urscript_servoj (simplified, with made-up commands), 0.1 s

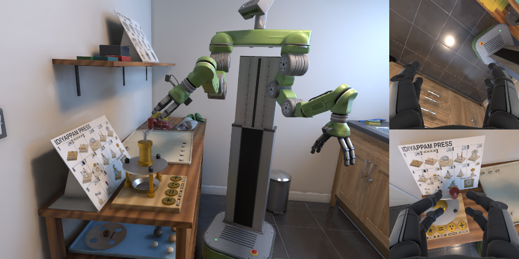R joints -13 22 73 16 86 131 -62, 635 -249 1181, 16 -68 -72, -97 -22 -1, 45, tips 18 -30 147, 18 31 147, -18 30 147, -18 -30 147. L joints 38 -35 86 65 67 -156 82, 357 412 1030, 0 0 -100, -61 -79 0, 126, tips 18 74 147, 18 -74 146, -18 -74 147, -18 74 147. Torso joints 810. Base. Camera 1454 271 1378, -88 -39 -26, -42 91 4
right: servoj([-0.2239, 0.3786, 1.2737, 0.2780, 1.5069, 2.2929, -1.0868])
right: rq_move(164)
right: set_thumb([0.018, -0.030, 0.147])
right: set_index([0.018, 0.031, 0.147])
right: set_middle([-0.018, 0.030, 0.147])
right: set_ring([-0.018, -0.030, 0.147])
left: servoj([0.6578, -0.6122, 1.5064, 1.1282, 1.1652, -2.7215, 1.4249])
left: rq_move(0)
left: set_thumb([0.018, 0.074, 0.147])
left: set_index([0.018, -0.074, 0.146])
left: set_middle([-0.018, -0.074, 0.147])
left: set_ring([-0.018, 0.074, 0.147])
set_torso([0.810])
set_base([0.000, 0.000, 0.0000])

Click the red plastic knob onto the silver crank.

right: servoj([-0.1612, 0.4383, 1.2628, 0.2915, 1.6099, 2.3981, -1.1996])
right: set_middle([-0.018, 0.031, 0.147])
right: set_ring([-0.018, -0.030, 0.146])
left: servoj([0.6574, -0.6148, 1.5078, 1.1244, 1.1528, -2.7078, 1.4131])
left: set_thumb([0.018, 0.074, 0.146])
left: set_index([0.018, -0.075, 0.146])
set_torso([0.812])
set_base([0.000, 0.000, -0.0001])
